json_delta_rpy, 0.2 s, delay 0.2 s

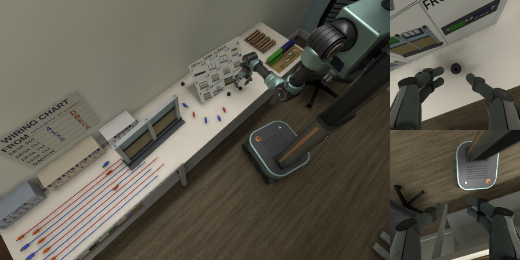R 130 -257 84, -5 4 -100, 2 100 4, 45, tips 0 -31 145, 12 30 146, -12 30 146. L 403 249 57, 1 3 -100, -29 -96 -3, 41, tips 0 30 145, 12 -29 147, -12 -29 146. Base. Camera -274 971 1271, 39 -21 -90, -47 -88 0

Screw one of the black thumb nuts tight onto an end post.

{"right": {"grip": 0.36}, "left": {"position": {"x": 0.1, "y": 0.1, "z": -1.5}, "rotation": {"roll": 0.0, "pitch": 0.1, "yaw": 0.1}}}
